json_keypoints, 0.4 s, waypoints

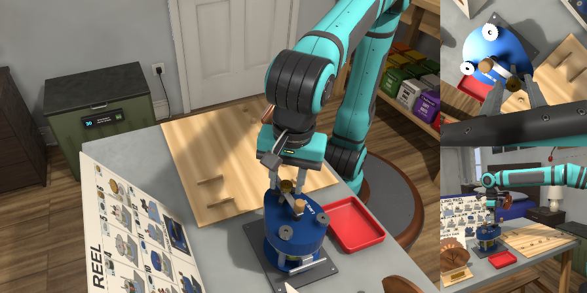R 505 333 1021, 0 0 -100, 79 -62 0, 37. Camera 750 708 1510, -22 -71 -66, -94 33 -4
{"arm": {"points": [505.3, 333.4, 1141.5, 482.5, 351.1, 1021.5, 527.5, 315.7, 1021.4]}}

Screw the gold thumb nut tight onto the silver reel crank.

{"arm": {"points": [505.8, 333.4, 1141.9, 479.7, 346.5, 1022.0, 530.9, 319.8, 1021.8]}}
